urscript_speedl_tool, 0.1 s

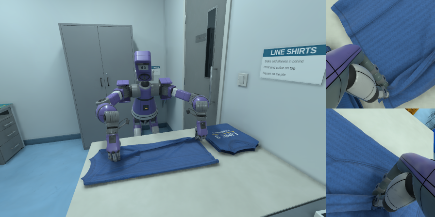R -255 497 714, -4 98 20, 19 21 -96, 0, tips 15 37 125, 22 51 126, 6 50 125, -13 47 122. L 214 502 930, -10 85 52, -17 -53 83, 0, tips 15 -37 125, 22 -50 126, 6 -51 126, -13 -47 122. Base. Camera 1334, -1 30 95, 100 2 0

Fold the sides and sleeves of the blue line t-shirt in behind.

speedl(in_tool([0.001, 0.011, -0.003, 0.00, 0.00, 0.00]), a=5) # right
rq_move(255) # right
set_thumb([0.000, 0.000, 0.000]) # right
set_index([0.000, 0.000, 0.000]) # right
set_middle([0.000, 0.000, 0.000]) # right
set_ring([0.000, 0.000, 0.000]) # right
speedl(in_tool([0.002, -0.011, -0.006, 0.00, 0.00, 0.00]), a=5) # left
rq_move(254) # left
set_thumb([0.000, 0.000, 0.000]) # left
set_index([0.000, 0.000, 0.000]) # left
set_middle([0.000, 0.000, 0.000]) # left
set_ring([0.000, 0.000, 0.000]) # left
set_base([0.000, 0.000, 0.00])
